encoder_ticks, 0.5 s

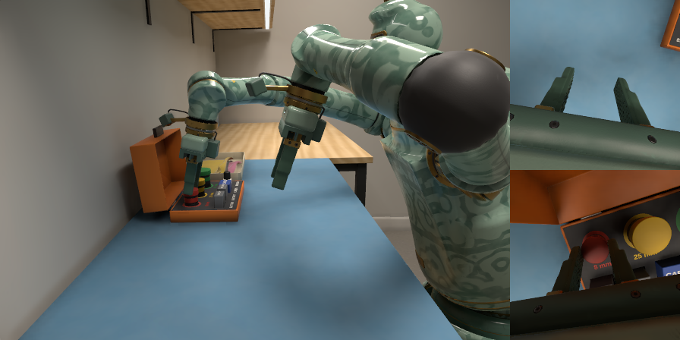R joints 135 -11 -105 45 -104 99 -156, 695 66 849, 23 0 -97, 0 -100 -1, 33. L joints 153 59 -95 130 -114 116 -143, 492 236 917, 32 3 -95, 7 -100 -1, 53. Torso joints 70. Base. Camera 467 864 1087, 10 -96 -24, -99 -10 -3
3582,1918,849,2561,864,3179,278,33,3793,2715,971,3529,755,3367,417,53,70,0,0,2048

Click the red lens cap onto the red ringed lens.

3579,1921,849,2567,862,3173,284,31,3792,2715,971,3529,755,3366,417,53,70,0,0,2048
